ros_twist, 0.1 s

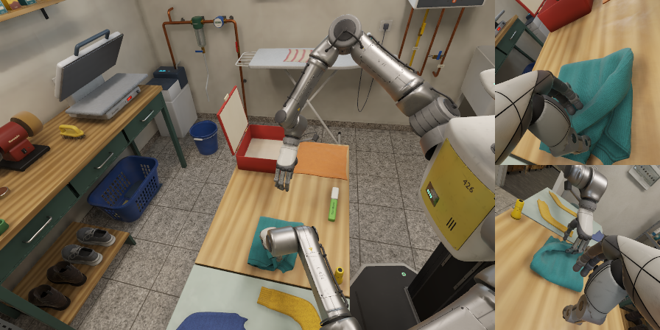R 533 -256 153, 5 13 -99, 39 91 14, 59, tips 12 13 134, 25 88 135, 7 88 135, -11 89 132. L 596 -17 43, -3 9 -100, -35 93 9, 44, tips 14 -21 134, 25 -82 135, 6 -81 135, -11 -82 131. Base. Camera 592 481 934, 9 -73 -67, -99 -3 -10

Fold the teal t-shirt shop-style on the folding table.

right_twist: {linear: {x: 0.000, y: 0.000, z: 0.000}, angular: {x: 0.00, y: 0.00, z: 0.00}}
right_gripper: {position: 0.060}
right_thumb: {thumb_x: 0.000, thumb_y: 0.000, thumb_z: 0.000}
right_index: {index_x: 0.000, index_y: 0.000, index_z: 0.000}
right_middle: {middle_x: 0.000, middle_y: 0.000, middle_z: 0.000}
right_ring: {ring_x: 0.000, ring_y: 0.000, ring_z: 0.000}
left_twist: {linear: {x: 0.000, y: 0.000, z: 0.000}, angular: {x: 0.00, y: 0.00, z: 0.00}}
left_gripper: {position: 0.035}
left_thumb: {thumb_x: 0.000, thumb_y: 0.000, thumb_z: 0.000}
left_index: {index_x: 0.000, index_y: 0.000, index_z: 0.000}
left_middle: {middle_x: 0.000, middle_y: 0.000, middle_z: 0.000}
left_ring: {ring_x: 0.000, ring_y: 0.000, ring_z: 0.000}
cmd_vel: {linear: {x: 0.000, y: 0.000}, angular: {z: 0.00}}
